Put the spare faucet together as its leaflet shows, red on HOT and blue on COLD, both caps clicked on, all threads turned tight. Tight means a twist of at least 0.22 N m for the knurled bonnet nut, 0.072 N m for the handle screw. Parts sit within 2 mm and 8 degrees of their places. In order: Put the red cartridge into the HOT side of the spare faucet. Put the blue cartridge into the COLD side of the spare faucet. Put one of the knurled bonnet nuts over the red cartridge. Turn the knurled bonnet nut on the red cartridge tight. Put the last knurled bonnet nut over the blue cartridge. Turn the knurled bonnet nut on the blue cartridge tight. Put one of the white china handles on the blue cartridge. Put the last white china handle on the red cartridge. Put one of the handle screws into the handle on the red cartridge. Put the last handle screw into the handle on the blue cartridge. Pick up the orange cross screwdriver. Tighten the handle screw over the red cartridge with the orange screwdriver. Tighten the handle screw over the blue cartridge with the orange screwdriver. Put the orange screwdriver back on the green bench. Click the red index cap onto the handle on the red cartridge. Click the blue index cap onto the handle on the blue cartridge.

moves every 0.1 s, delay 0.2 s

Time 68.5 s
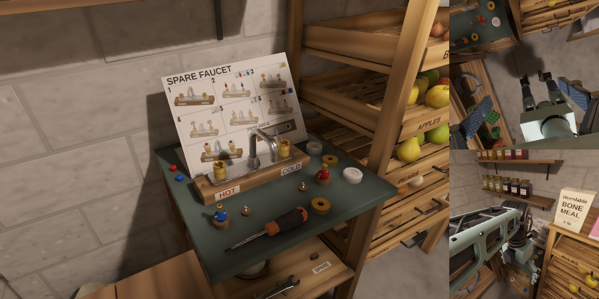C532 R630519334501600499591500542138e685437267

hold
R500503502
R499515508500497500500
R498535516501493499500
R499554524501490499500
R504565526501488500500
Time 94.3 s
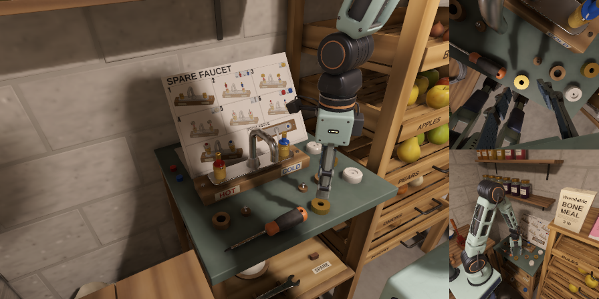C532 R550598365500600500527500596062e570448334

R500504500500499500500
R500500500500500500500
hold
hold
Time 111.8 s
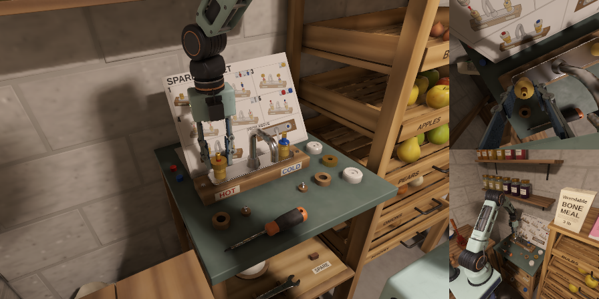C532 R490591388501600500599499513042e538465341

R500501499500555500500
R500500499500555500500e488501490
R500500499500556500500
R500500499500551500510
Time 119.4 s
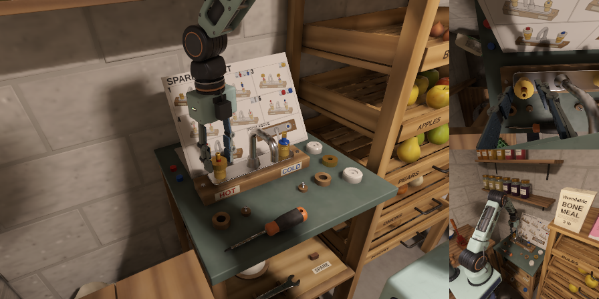C532 R490592388500600500572500569052e543466345

R500500500500441500500
R500500500500440500500
R500501500500442500500
R500501500500441500500
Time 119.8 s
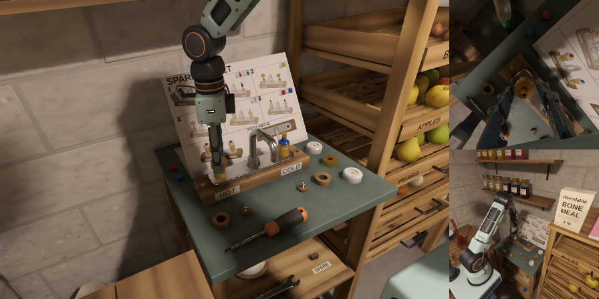C532 R490592388501600500491500600052e549468351

R500500500500442499500
R500500499500441499500
R500500500499442500500
R501500500499441500500
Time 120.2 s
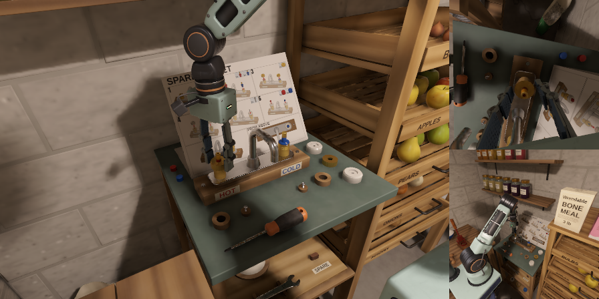C532 R490592388501600500416500554052e555471357

R500500501500445500483e514513513
R500501500500466500500
R500501500500489500500
R501500500
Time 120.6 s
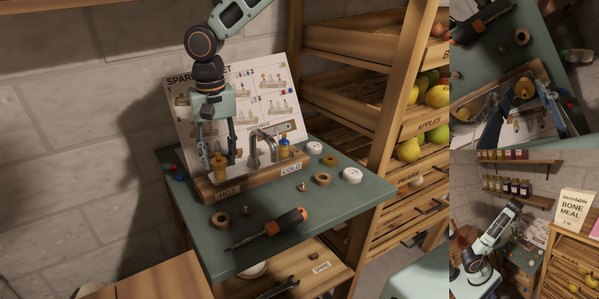C532 R490592388501600500404501471051e561476363

hold
R501500500500500500492
hold
hold
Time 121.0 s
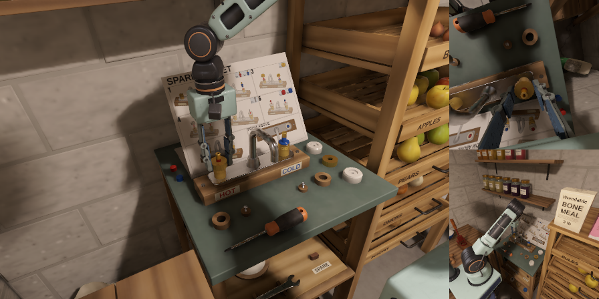C532 R490592388500600500408500461042e562477364

R501500500500525500500
R501500500500550500500
R501500500500560500500
R501500500500561500500
R501500500500560500500
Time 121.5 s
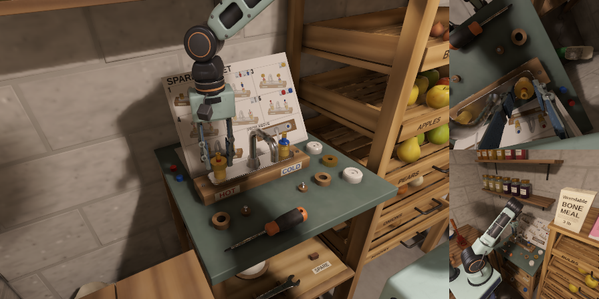C532 R490592388500600500400500496042e559475362

R501500500500559500500
R501500500500560500500
R501500500500559500500
R501500500500559500500e487493488
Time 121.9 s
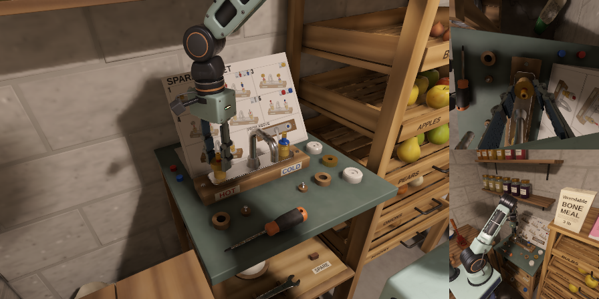C532 R490592388500600500435500576042e553470356

R501500499500560499500
R501500499500560499500
R501500499500560500500
R501500499500559500500
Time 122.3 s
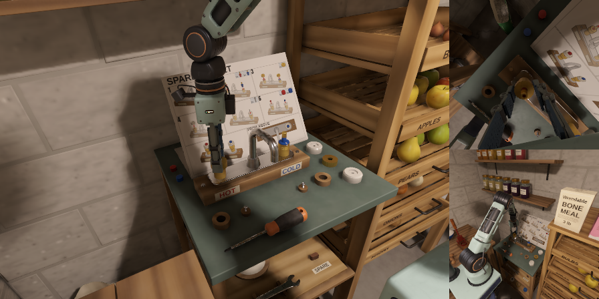C532 R490592388500600500519500598042e547467350

R501500499500559500500
R501500499500559500500
R501500499500560500500
R501500499499560500500
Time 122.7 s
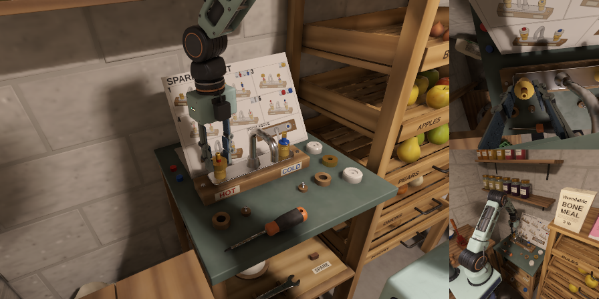C532 R490592388500600500589500546042e541465344

R501500499499560500500
R500500499500560500500
R500500499500560500500e487501488
R500500499500559500500
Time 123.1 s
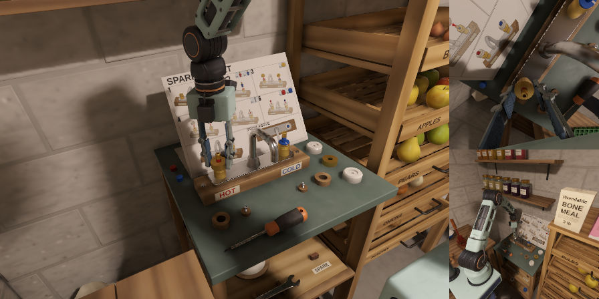C532 R490592388500600499592499460042e535465338

R500500499500555500510
R500500499500533500500
R500500500501512500500
hold
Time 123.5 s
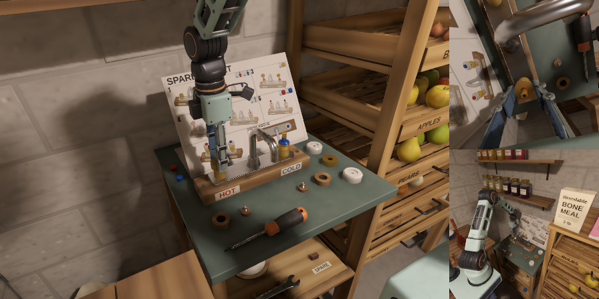C532 R490592388500600499527499404045e529466333

R500500500500496500500
R500500500500475499500
R500500500500452499500
R499499500500442500500
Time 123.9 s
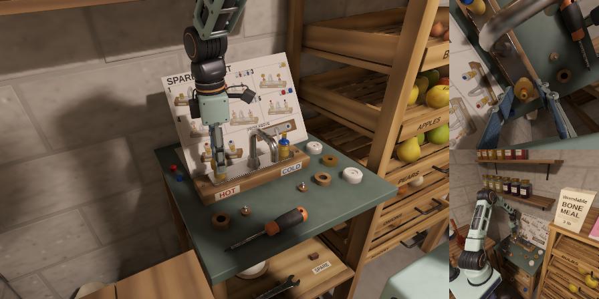C532 R490592387500600500518500402052e528466332

R500499501500441500500
R500500500500440500500
R500501500500441500500
R500500500500441500500
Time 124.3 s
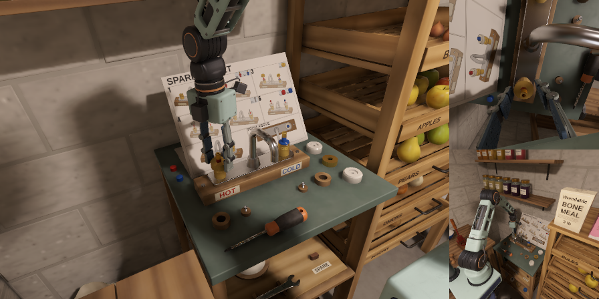C532 R490592388501600500583500444052e534465337

R500500500499441499500
R500500500500441499500
R500500500500441500500e517503515
R501500500500442500500
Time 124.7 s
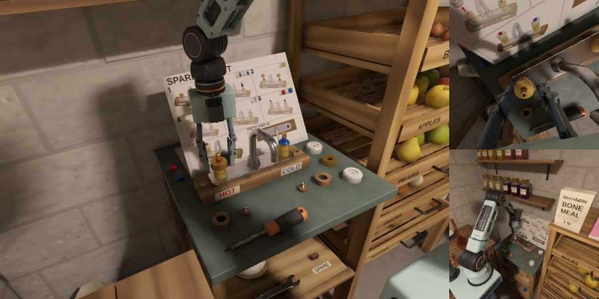C532 R490592388501600500595499531052e540465342

R501500500500441500500
R500500500500441499500
R500501500500441499500
R500501500499441500500
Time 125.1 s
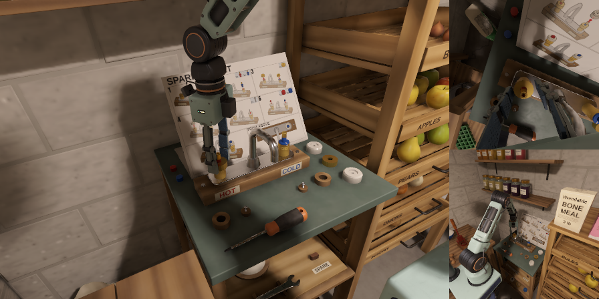C532 R490592388500600500535500593052e546467349

R500500500499442500500
R500500500500441500500
R500500500500440500500
R500500500500442500500
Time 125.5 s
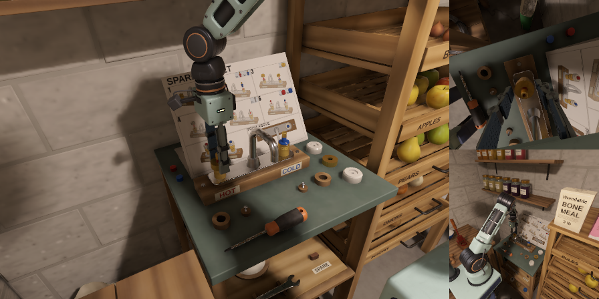C532 R490592388501600500450501586052e552470355

R500500500500441500500e515512515
R500501499500440500500
R500501500500445500483
R500500500500467500500
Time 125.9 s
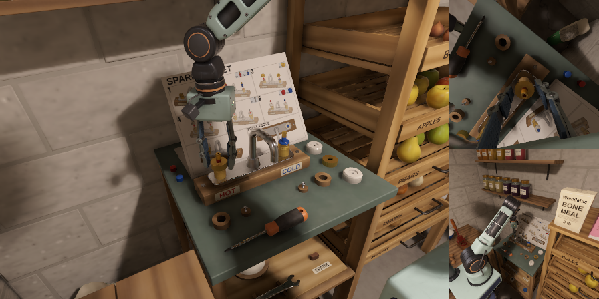C532 R490592388501600500401501514052e558474361

R500500500500488500500
hold
hold
hold
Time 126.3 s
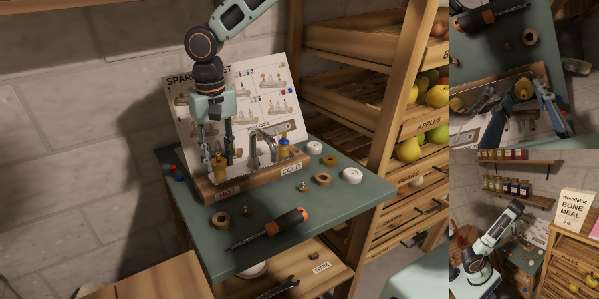C532 R490592388500600500408500462042e562477364

R501500500500500500492
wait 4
R501500500500524500500
R501500500500549500500
R501500500500558500500
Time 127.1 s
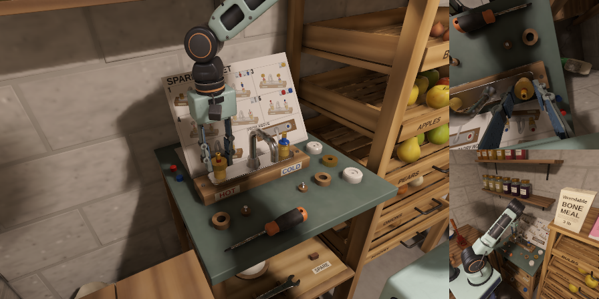C532 R490592387500600500406500465042e562477364

R501500500500557500500
R501500500500557500500
R501500500500558500500
R501500500500558500500e488492488
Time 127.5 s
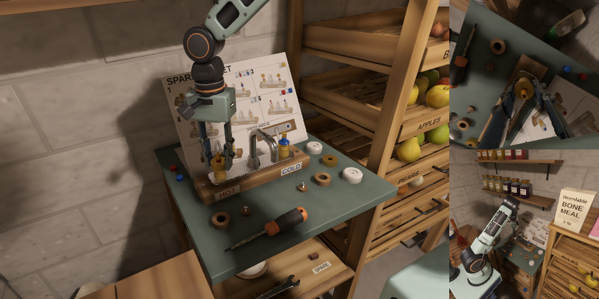C532 R490592388500600500412500548042e556473359

R502500500500558500500
R502500500500558500500
R502500500500558499500
R502500499500558499500
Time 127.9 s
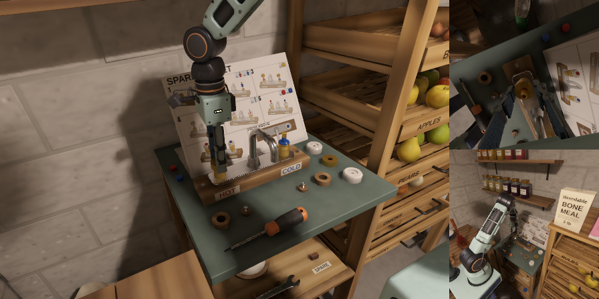C532 R490592388500600499480500598042e551469354

R502500499500557499500
R502500499500557499500
R501500499500558500500
R501500499500559500500
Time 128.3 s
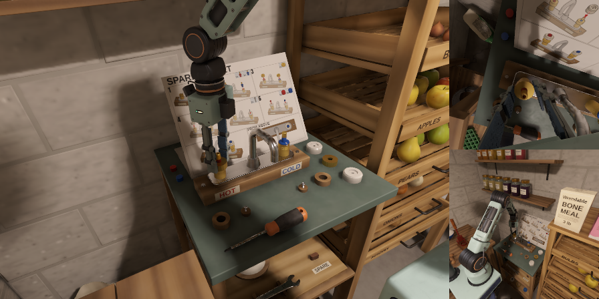C532 R490593388500600500561500579042e545466347

R501500499500559500500
R501500499499558500500
R501500498499557500500e489499489
R500500498500559500500
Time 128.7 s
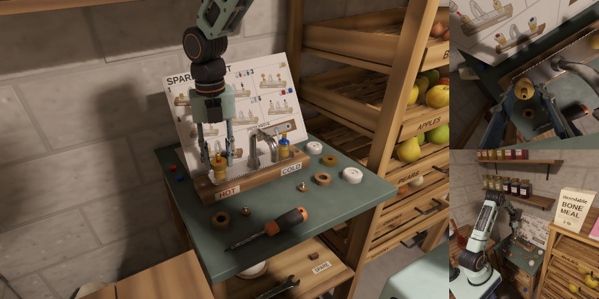C532 R490593388500600500600500504042e538465341

R500500498500557500500
R500499499500550500500
R500499499500544500500
R500499499500541500500
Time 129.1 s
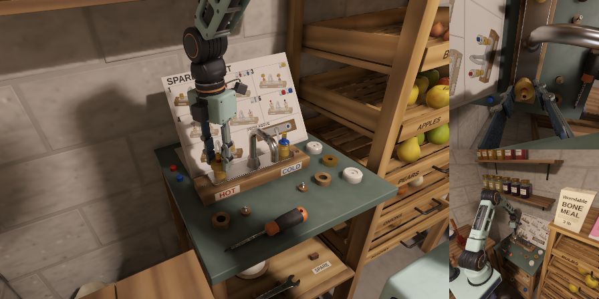C532 R490593388501600500569500428042e533465336

R500499499500537500500
R500499499500522500500
hold
hold
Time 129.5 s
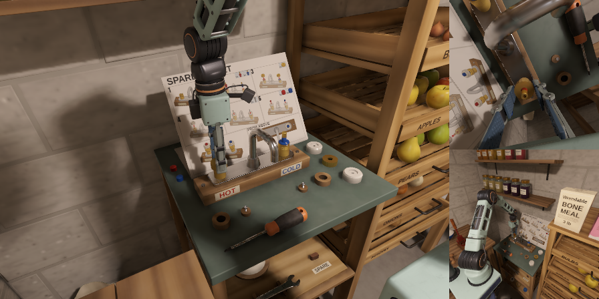C532 R490593388501600500519500402042e529466332

R500499499500506500500
R500499499500511500504
R500499499500509500500
hold
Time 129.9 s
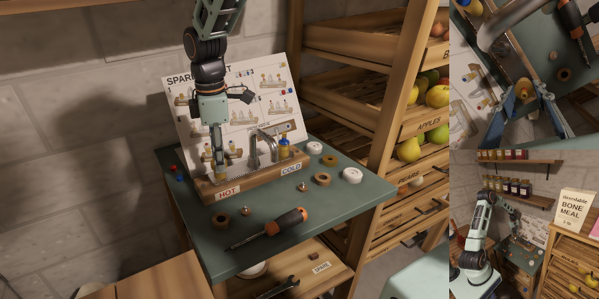C532 R490593388501600500511500401042e528466332

hold
hold
hold
R501500499500501500514
hold
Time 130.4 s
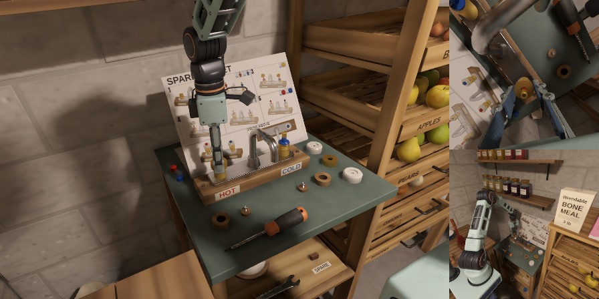C532 R490593388500600500507500400042e527466331

hold
hold
R500493500500500500506
R500481500500498500500
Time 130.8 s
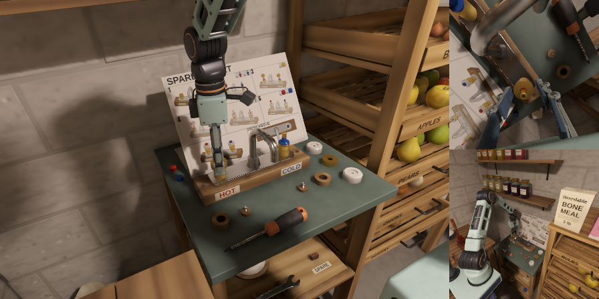C532 R490593387500600500506500400056e527466331

R503467501500493500500
R507457502500484500500
R515453504500477500500
R524456505500474499500
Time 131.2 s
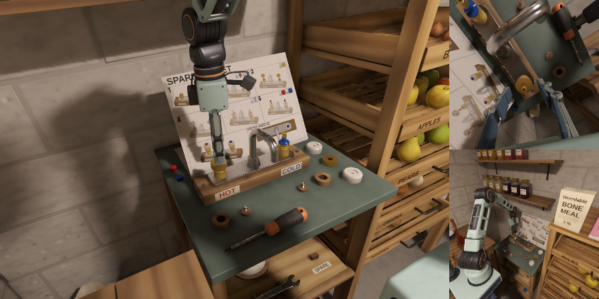C532 R491582388500600500514500401062e530462329

R533462507500472499500
R541470509500471500500
R546479511499469500500
R549488511499468499500
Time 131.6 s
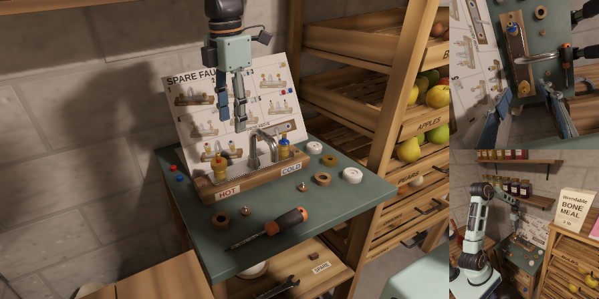C532 R503564391500600501552500415062e543453325

R549497512500468499500
R551504512500466499500
R550510512500466499500
R548516511500467499500
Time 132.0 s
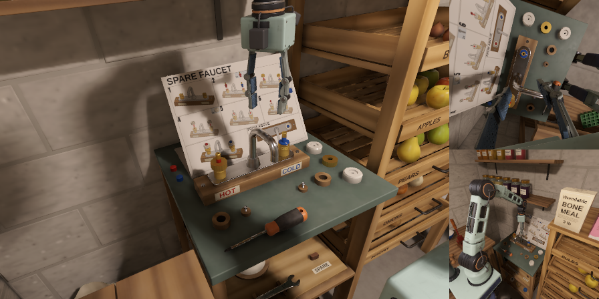C532 R524560396500600500586500450062e556448325

R546520511500467499500
R545524511500467499500
R544529510500467500500
R540533509500469500500
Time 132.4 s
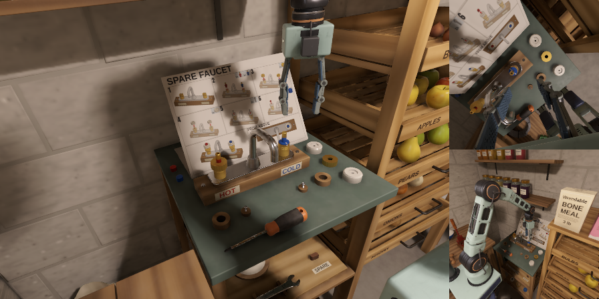C532 R545567401500600500600500498062e564448330

R536536509501471499500
R533541508501472499500
R526542506500476500500
R522545505500480500500
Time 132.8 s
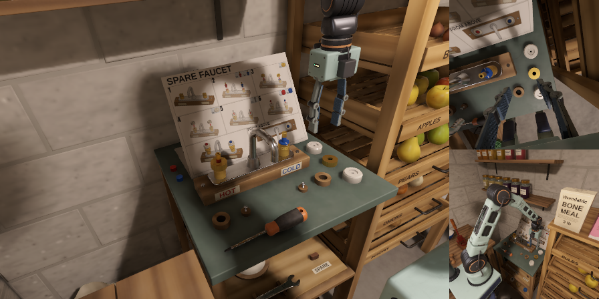C532 R563582405500600500590500543062e571452340

R514540504501487499500
R507530502501494499500
R502517500
R501507500
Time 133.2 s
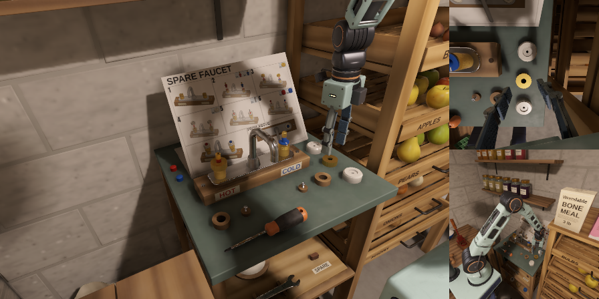C532 R571601407500600500576500565062e576461352

hold
hold
hold
R498507501
R496515502
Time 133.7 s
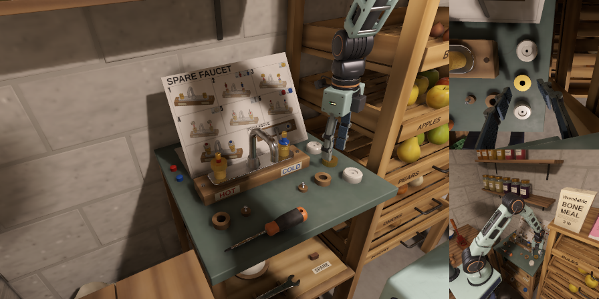C532 R571604407500600500576500565062e576463355

R496517502
R498513500
R500508500
R500504500
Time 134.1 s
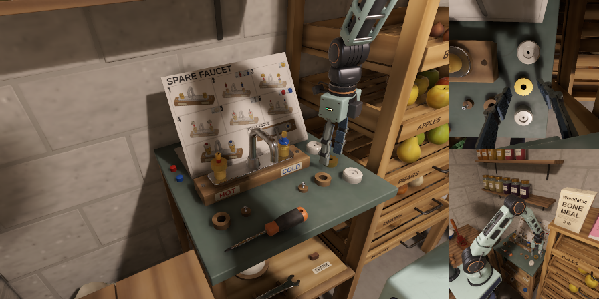C532 R570609408501600500576500565062e575467358

hold
hold
R500500500500500500474
hold
hold
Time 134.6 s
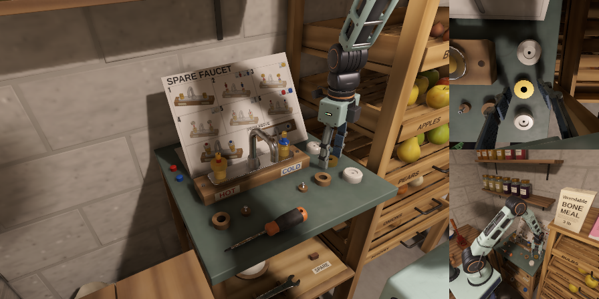C532 R570611408500600500576500565062e575468359

hold
hold
hold
hold
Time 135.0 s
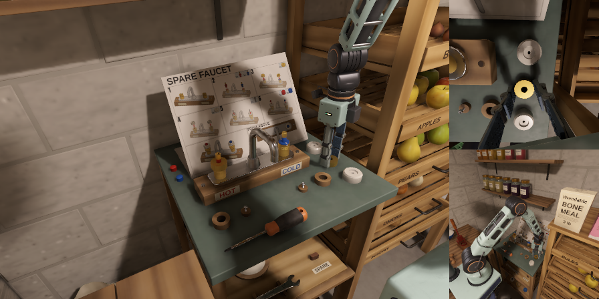C532 R570611408500600500576500565042e575468359

R500500500500500500493
R500500500500500500504
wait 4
R499487499500493500500
R496474499500485500500
R490468499500473500500
R484467498500462500500
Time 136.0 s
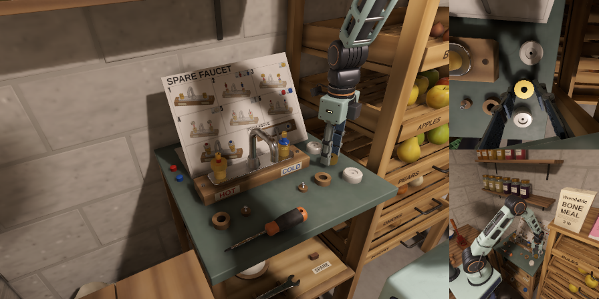C532 R569607408500600500571500571042e575467358

R480469498500457500500
R479474498500457500500
R478477499500456500500
R477478498500456500500
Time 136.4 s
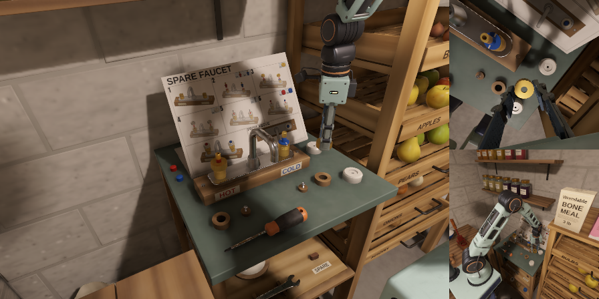C532 R562593407500600501521499598042e578459350

R477479497500456499500
R475479497500456499500
R474479498500456500500
R473479497499457500500
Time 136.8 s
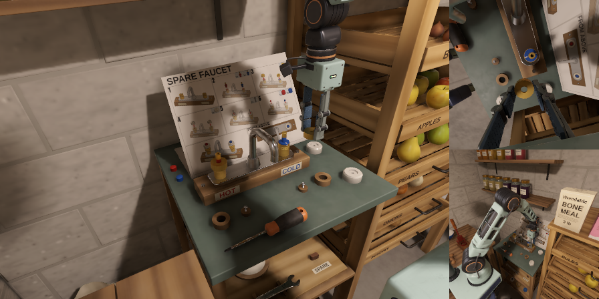C532 R552584406500600501456500590042e581456346

R471478497499459500500
R472480497500464500500
R478490497500477500500
R486499499500491501500
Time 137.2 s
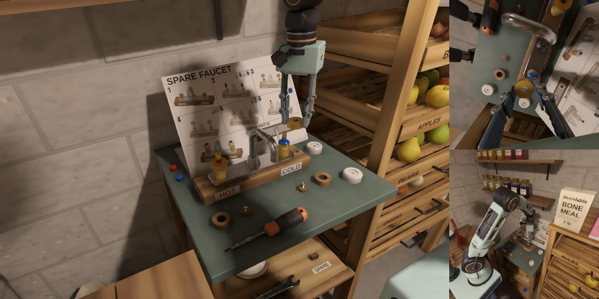C532 R540574405500600500411500546042e581455345

R493502500
R498501500
hold
hold
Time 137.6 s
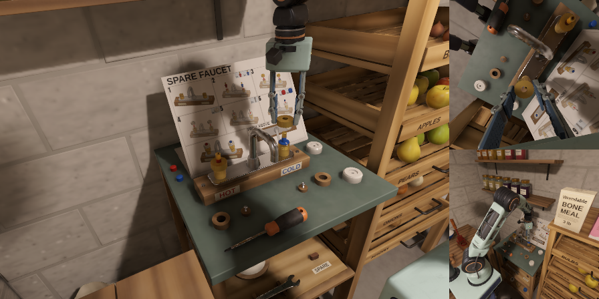C532 R535573404500600500405500532042e580455346

R502507506
R504514512
R503517511
R501516506
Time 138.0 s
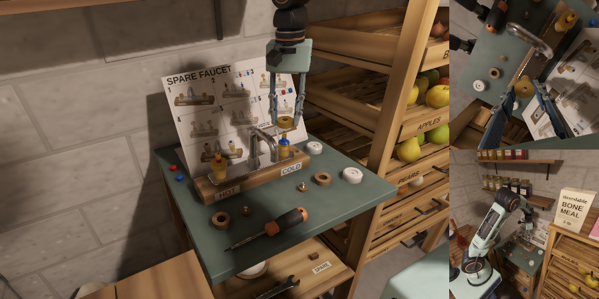C532 R535575405500600500405500532042e580456347

R500513501
R500509500
R500506500
R500503500
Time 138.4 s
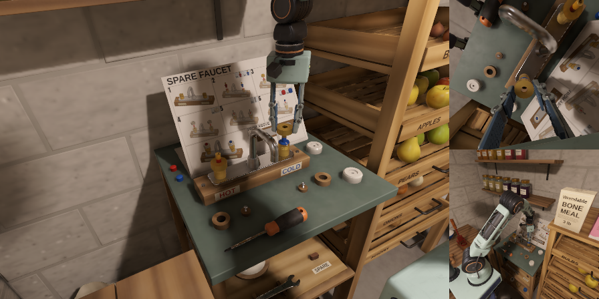C532 R536582408500600500405500532042e580460351

hold
hold
R500500500
R500502500
R500504500
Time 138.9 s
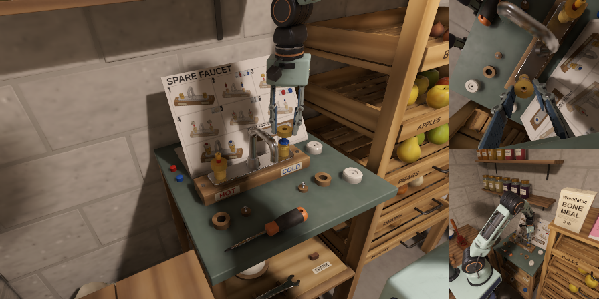C532 R536583408500600500405500532042e580461352

R500505500
R500506500
R500506500
R500505500
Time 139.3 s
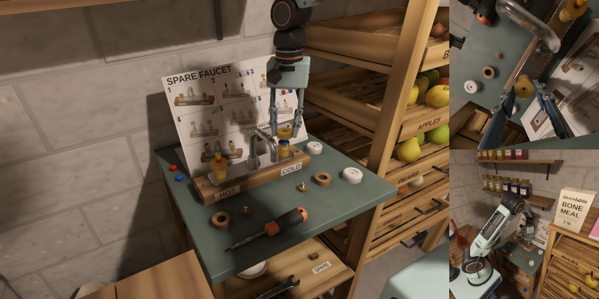C532 R536585408500600500405500532042e579462353

R500505500
R500505500
R500505500
R500505500
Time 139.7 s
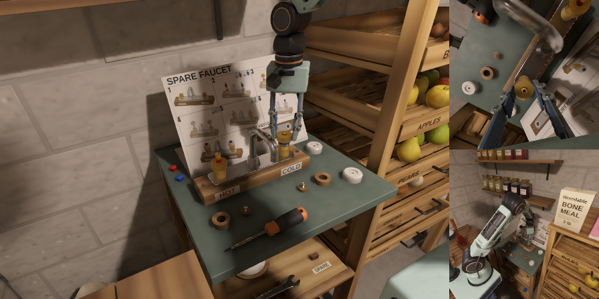C532 R535588408500600500405500532042e579463354

R500505500
R500505500
R500505500
R500505500
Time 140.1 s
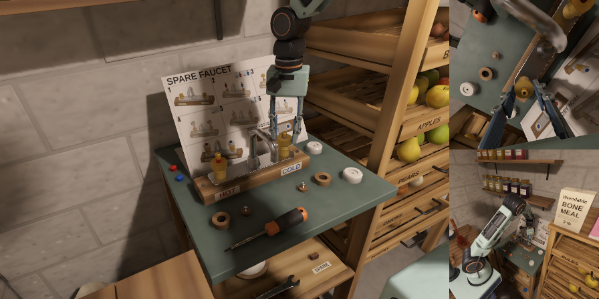C532 R536590408500600500405500533042e579464355

R500500500
hold
hold
hold
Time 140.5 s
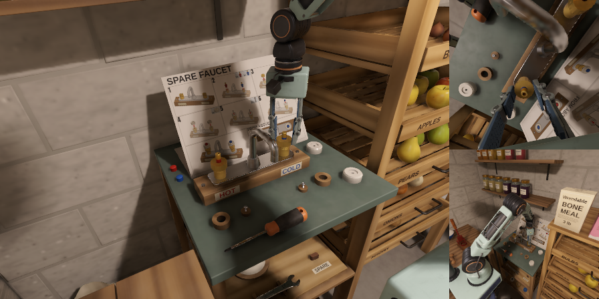C532 R535591408500600500405500532042e578464356

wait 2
R500500499500524500500
R500500499500548500500
R500500499500556500500
R500500500500557500500
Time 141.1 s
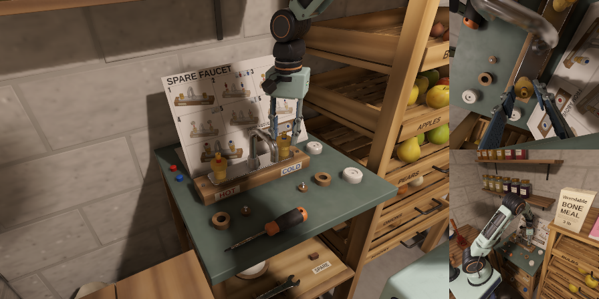C532 R535591408500600500416500554042e577464355

R500500500500557501500
R500501499500557501500
R500501499500556501500
R500501499499558500500
